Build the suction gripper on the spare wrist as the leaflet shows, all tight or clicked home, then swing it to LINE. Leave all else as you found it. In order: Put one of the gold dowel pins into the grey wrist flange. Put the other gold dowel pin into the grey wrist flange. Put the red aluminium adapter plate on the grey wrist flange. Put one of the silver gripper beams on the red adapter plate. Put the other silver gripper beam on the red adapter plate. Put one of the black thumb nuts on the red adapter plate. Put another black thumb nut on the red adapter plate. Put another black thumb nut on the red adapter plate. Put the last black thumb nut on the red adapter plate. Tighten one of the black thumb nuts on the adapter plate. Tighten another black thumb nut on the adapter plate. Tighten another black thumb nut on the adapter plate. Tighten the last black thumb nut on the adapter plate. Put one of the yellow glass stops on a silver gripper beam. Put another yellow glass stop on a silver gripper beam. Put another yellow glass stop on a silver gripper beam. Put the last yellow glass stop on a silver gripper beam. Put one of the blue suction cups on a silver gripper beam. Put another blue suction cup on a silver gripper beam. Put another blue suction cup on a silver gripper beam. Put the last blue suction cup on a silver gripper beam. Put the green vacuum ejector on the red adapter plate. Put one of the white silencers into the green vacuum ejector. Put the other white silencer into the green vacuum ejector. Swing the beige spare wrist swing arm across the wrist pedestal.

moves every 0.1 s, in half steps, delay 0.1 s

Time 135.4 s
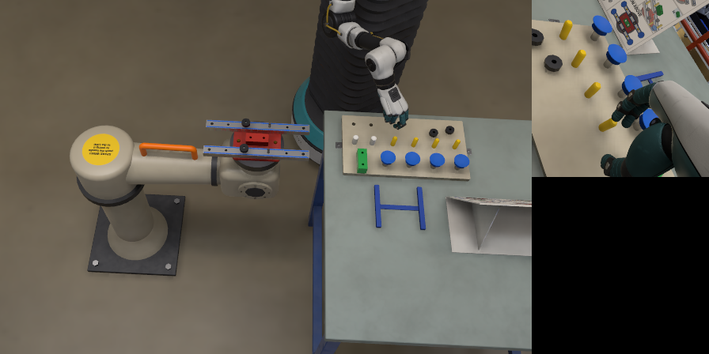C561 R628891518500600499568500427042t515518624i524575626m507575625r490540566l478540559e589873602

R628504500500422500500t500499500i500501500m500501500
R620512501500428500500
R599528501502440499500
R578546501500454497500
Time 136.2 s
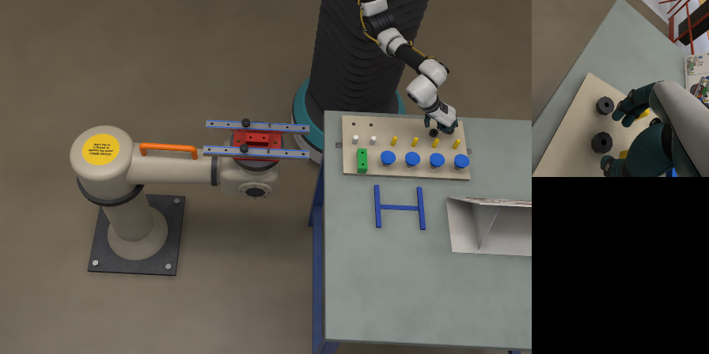C561 R661902517500600500599500488044t515518624i524576626m507576625r490540566l478540559e611862591

hold
hold
hold
hold
hold
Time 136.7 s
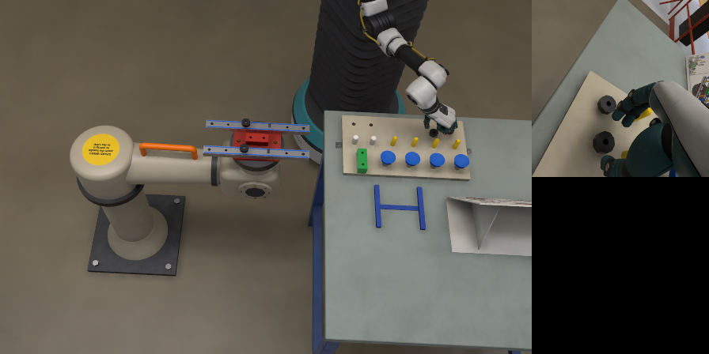C561 R661902517500600500599500488044t515518624i524576626m507576625r490540566l478540559e611862591

hold
hold
R500496503
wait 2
R500512503
R501526502
R501534502
R501530502t500505500i500494500m500495500
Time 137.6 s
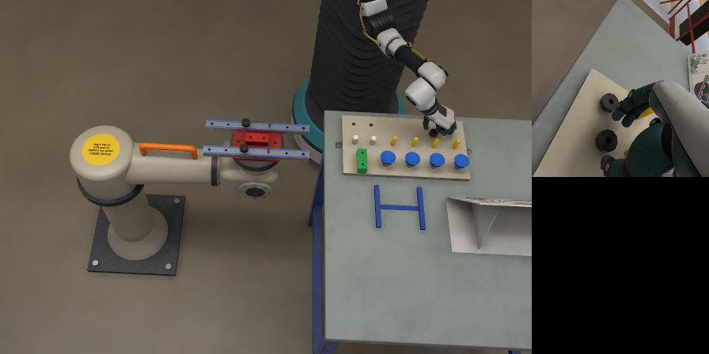C561 R661906517500600500599500488044t515518624i524576626m507576625r490540566l478540559e611862591

R500524503
R500514503t500505500i500494500m500495500
Rt500504500i500494500m500495500
Rt500504500i500494500m500495500
